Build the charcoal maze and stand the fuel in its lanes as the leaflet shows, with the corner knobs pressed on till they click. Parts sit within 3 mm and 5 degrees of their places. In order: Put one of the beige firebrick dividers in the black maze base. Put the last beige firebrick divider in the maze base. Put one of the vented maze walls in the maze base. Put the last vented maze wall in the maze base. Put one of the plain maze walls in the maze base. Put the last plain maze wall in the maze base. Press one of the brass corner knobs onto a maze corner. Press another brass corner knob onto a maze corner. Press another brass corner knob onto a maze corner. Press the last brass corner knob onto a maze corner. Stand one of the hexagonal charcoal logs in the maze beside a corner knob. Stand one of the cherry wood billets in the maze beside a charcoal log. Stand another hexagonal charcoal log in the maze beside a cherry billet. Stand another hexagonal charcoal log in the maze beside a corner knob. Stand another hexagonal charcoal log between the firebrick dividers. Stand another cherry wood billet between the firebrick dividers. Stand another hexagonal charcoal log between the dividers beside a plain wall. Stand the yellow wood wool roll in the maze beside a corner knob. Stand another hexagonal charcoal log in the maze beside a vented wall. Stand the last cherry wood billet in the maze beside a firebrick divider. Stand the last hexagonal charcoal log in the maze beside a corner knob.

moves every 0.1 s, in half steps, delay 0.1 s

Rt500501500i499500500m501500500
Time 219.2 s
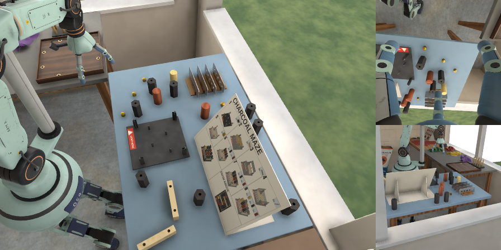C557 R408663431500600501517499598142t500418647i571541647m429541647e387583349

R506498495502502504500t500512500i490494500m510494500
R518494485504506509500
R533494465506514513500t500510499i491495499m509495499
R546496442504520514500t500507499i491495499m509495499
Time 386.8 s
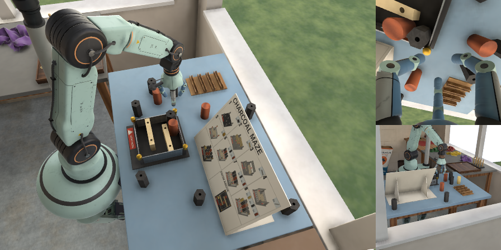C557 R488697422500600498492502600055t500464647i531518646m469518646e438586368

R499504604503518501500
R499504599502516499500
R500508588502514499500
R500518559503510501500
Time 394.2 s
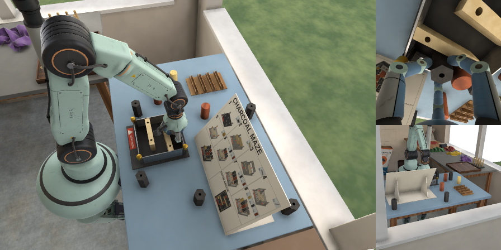C557 R491711380500600502477498597036t500479645i525513647m475514646e437584359

Rt500495500i504502500m496502500
Rt500491501i505503500m494504500
Rt500492501i503503500m498502500
Ri501501500m500501500
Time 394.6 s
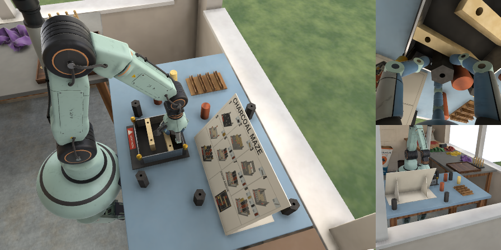C557 R491711380500600502477498597048t500471646i529516647m470517647e437584359

R500498500t500497500i499500500m501499500
R500484500m501499500
R500464500
R502440504
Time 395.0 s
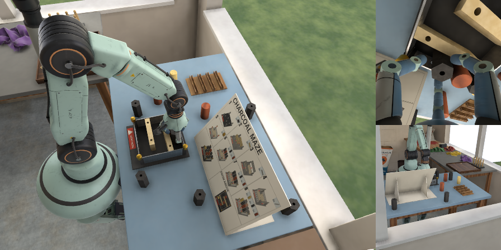C557 R491708380500600502477498597050t500467646i529517647m471517647e436584358

R508422507t500497500i502501500m498501500
R529420524500502500500
R548434544500506500500
R567464560498508501500i501501500
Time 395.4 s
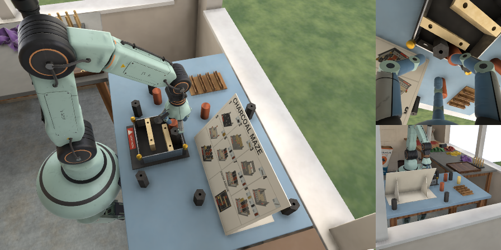C557 R495692384500600502478498598054t500465646i530517647m470517647e428582356

R577488568498508501500
R581500573500508500500
R579502572500508500500
R580504569499508498500
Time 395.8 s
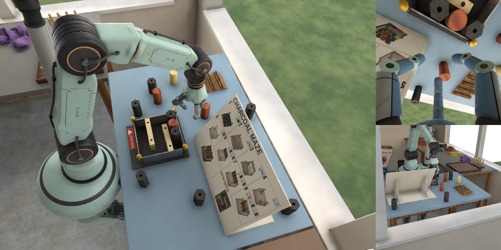C557 R511689398499600501484499599055t500464646i531518647m469518647e441586362

R583504566501508497500
R586504560501508497500
R592504553501508497500
R596504542501508497500
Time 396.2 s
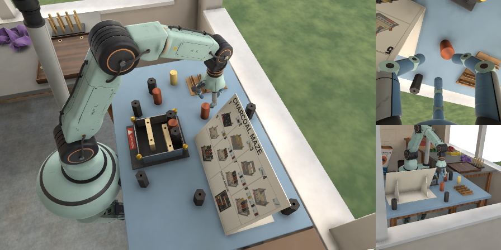C557 R530689412500600500490500600055t500464646i531518647m469518647e457595372

R599504534502508495500
R603504524502508495500
R605504514502508495500
R608504501503508492500
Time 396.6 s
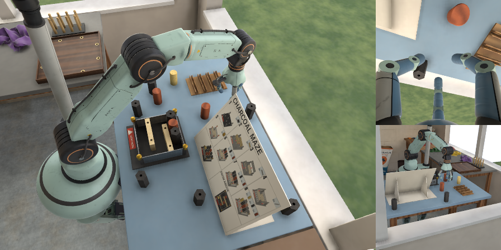C557 R551690419502600501496499600055t500464646i531518647m469518647e472610380

R604508492503508492500
R587530489504506494500
R568552489502504495500
R541554493
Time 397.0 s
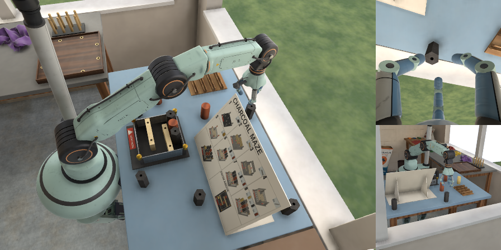C557 R571694417505600502501498600055t500464646i531518647m469518647e487631383

R518542496501502497500
R504522500
R500508500500500500500
hold
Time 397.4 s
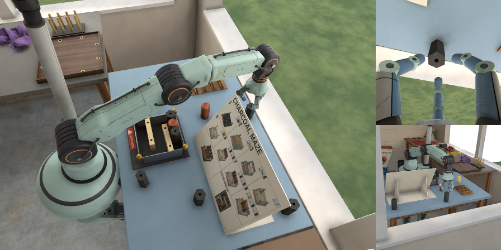C557 R575701417506600503502497600055t500464646i531518647m469518647e491639383

hold
R500512500
R498524501
R498534501
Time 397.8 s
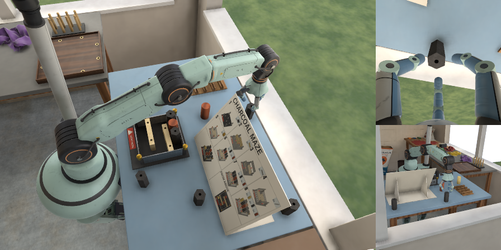C557 R575703417506600503502497600055t500464646i531518647m469518647e491640383

R500538500
R500538500
R500530500
R500516500
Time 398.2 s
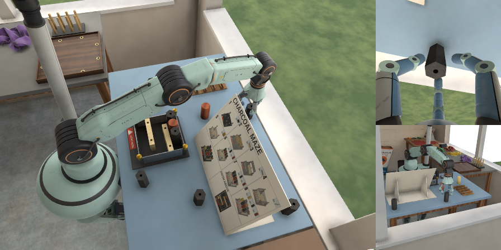C557 R575711417506600502502497600055t500464646i531518647m469518647e491641383

R500504500
hold
Rt500505500i495497500m505497500
Rt500511500i489494500m510494500
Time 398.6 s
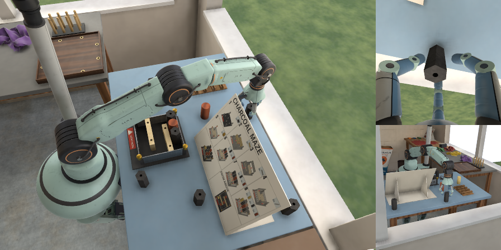C557 R575712417506600503502497600055t500464646i531518647m469518647e491641383

Rt500511500i489494500m510494500
Rt500506500i496497500m504498500
Rt500501499i498499498m503497498
Rt500505497i495497496m508493495
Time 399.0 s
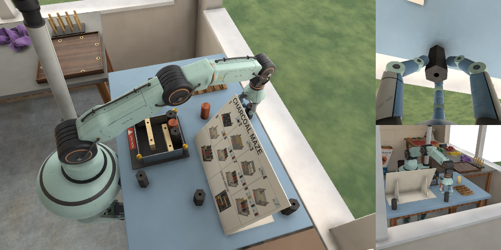C557 R575712417506600503502497600039t500472647i522513647m476515648e491641383

R500498500t500508496i492495495m511492494
R500484500m509493495
R500464500t500511496i492495497m511492496
R498438501501500497500m510491496
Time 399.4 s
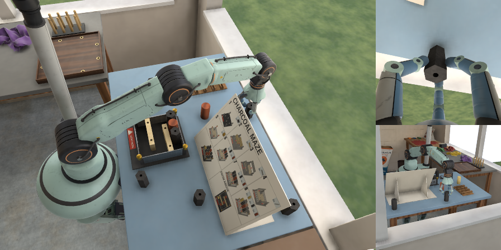C557 R575710417506600502502497600036t500472646i520511645m477514646e491640383

R491416500
R471412500500498500500
R447420500498496501500
R424440497498494501500
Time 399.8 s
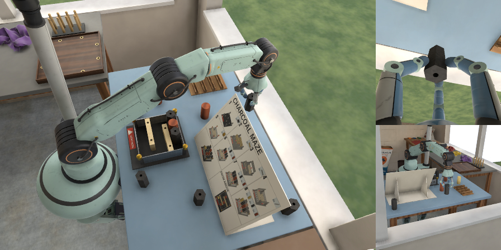C557 R571693417507600503501497600036t500472646i520511645m477514646e487632382

R406462496499494503500
R398480498498494505500m510490495
R398490498498492505500
R398494498498492505500
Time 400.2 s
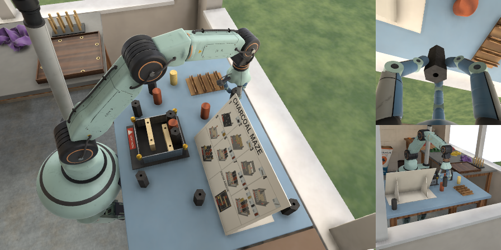C557 R550686416506600502496498600036t500472646i520511645m477514646e472610378

R397494496498492505500m509489495
R396494492498492505500
R398494487497492503500
R403494474499492503500
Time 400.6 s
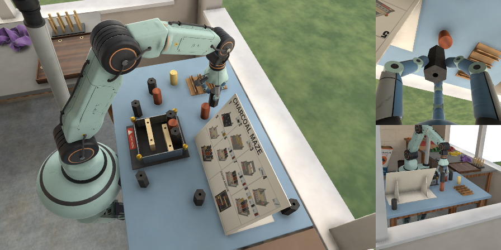C557 R528685415504600501490499600036t500471646i519511645m477513646e457596374

R406494462500492504500i494496498
R412492447499492503500
R422492434501492502500
R436494422500492500500
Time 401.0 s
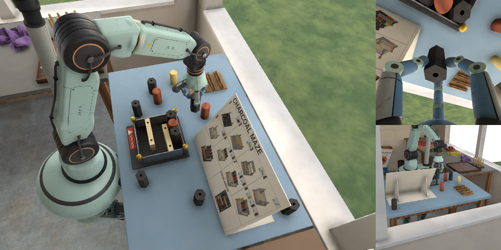C557 R508684406503600501484499599036t500471646i519511645m477513646e442587365

R447494412500492500500
R457494405502492499500
R465494404501494497500
R471496408499496498500
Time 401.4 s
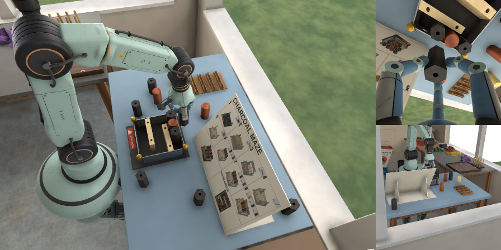C557 R497683387505600504478498598036t500471646i519511645m477513646e426581355

R475500417499496498500
R485512443499496498500
R494522472
R500516491
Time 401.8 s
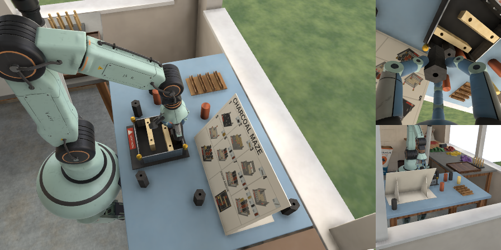C557 R492685372506600504475498597036t500471646i519511645m477513646e415580352

hold
hold
R501502502499502503500
R503508503498504505500
